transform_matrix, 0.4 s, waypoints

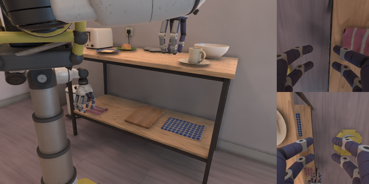R 631 -54 1020, 0 0 -100, -85 -53 0, 56, tips 30 -41 235, 29 41 234, -29 41 235, -29 -41 234. L 302 696 401, 0 0 -100, 85 52 0, 62, tips 30 44 234, 29 -44 234, -29 -43 234, -29 43 235. Camera 6 -818 1140, 45 82 -36, 88 -48 3
right matrix: 0.526 -0.850 -0.001 0.631 -0.850 -0.526 -0.005 -0.054 0.004 0.004 -1.000 1.020; gripper: 0.056; thumb: 0.030 -0.041 0.235; index: 0.029 0.041 0.234; middle: -0.029 0.041 0.235; ring: -0.029 -0.041 0.234
left matrix: -0.524 0.852 0.002 0.302 0.852 0.524 -0.002 0.696 -0.003 0.001 -1.000 0.401; gripper: 0.062; thumb: 0.030 0.044 0.234; index: 0.029 -0.044 0.234; middle: -0.029 -0.043 0.234; ring: -0.029 0.043 0.235

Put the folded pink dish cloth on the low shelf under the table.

done
